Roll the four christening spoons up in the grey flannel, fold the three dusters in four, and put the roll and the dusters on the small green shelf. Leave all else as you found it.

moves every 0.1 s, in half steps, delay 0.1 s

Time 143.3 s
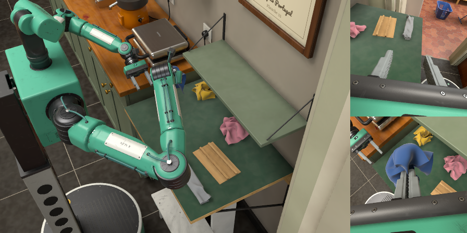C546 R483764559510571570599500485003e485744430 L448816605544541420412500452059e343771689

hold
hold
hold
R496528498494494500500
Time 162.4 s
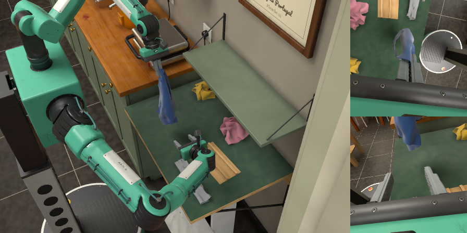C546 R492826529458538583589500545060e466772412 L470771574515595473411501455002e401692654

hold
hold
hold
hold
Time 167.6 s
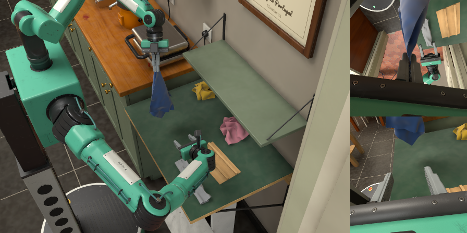C546 R492826529458538583589500545060e466772412 L466769577499589455600499497002e398697660

hold
L496498500500500500500
hold
hold
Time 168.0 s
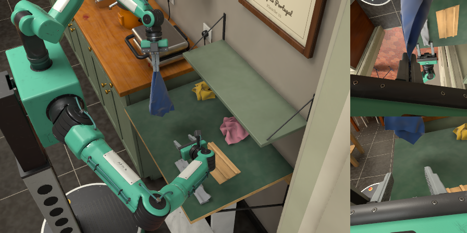C546 R492826529458538583589500545060e466772412 L466768577501588453600501503002e397696661

hold
hold
hold
R498498500
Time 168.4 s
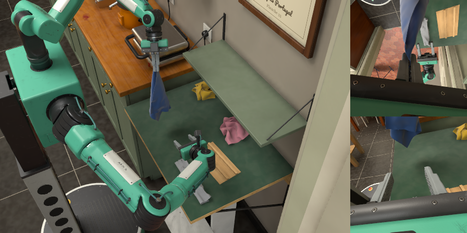C546 R492826529458538583589500545060e466772412 L466768577501588453600501502002e397696661

hold
hold
hold
hold
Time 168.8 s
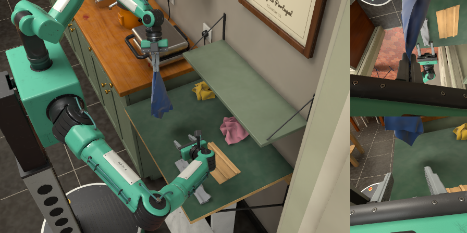C546 R492826529458538583589500545060e466772412 L466768577501588453600501502002e397696661

hold
hold
hold
hold
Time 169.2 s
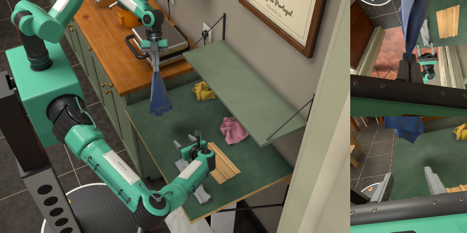C546 R492826529458538583589500545060e466772412 L466768577501588453600501502002e397696661

hold
hold
hold
hold
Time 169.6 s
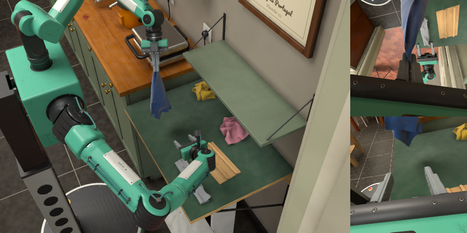C546 R492826529458538583589500545060e466772412 L466768577501588453600501502002e397696661

hold
hold
hold
hold
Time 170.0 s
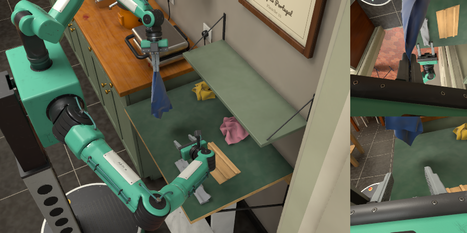C546 R492826529458538583589500545060e466772412 L466768577501588453600501502002e397696661

hold
hold
hold
hold
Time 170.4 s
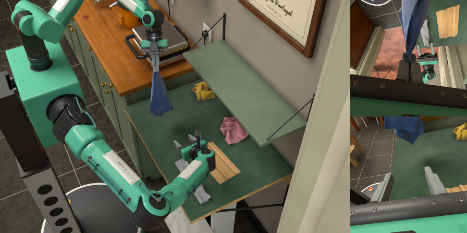C546 R492826529458538583589500545060e466772412 L466768577501588453600501502002e397696661

hold
hold
hold
hold
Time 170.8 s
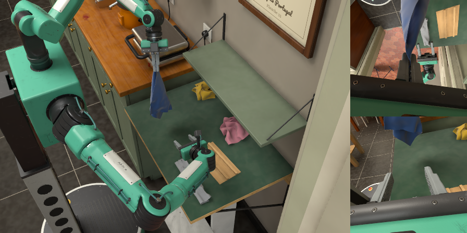C546 R492826529458538583589500545060e466772412 L466768577501588453600501502002e397696661

hold
hold
hold
hold
